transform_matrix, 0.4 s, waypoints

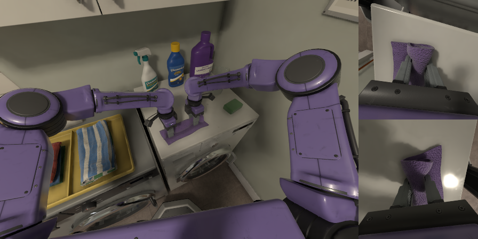R 528 -145 19, -10 -4 -99, -93 -35 10, 31. L 476 -9 17, -10 -4 -99, 93 36 -10, 31. Base. Head -8 52. Camera 124 -11 565, 61 -9 -79, -14 -99 0
right matrix: 0.354 -0.930 -0.098 0.528 -0.935 -0.352 -0.036 -0.145 -0.001 0.104 -0.995 0.019; gripper: 0.031
left matrix: -0.358 0.929 -0.097 0.476 0.934 0.356 -0.036 -0.009 0.001 -0.103 -0.995 0.017; gripper: 0.031
base: 0.000 0.000 0.000
head: -0.140 0.909

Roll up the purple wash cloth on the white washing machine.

right matrix: 0.354 -0.926 -0.129 0.544 -0.935 -0.351 -0.046 -0.139 -0.003 0.137 -0.991 0.019
left matrix: -0.358 0.925 -0.127 0.491 0.934 0.355 -0.046 -0.002 0.003 -0.135 -0.991 0.017
head: -0.138 0.909
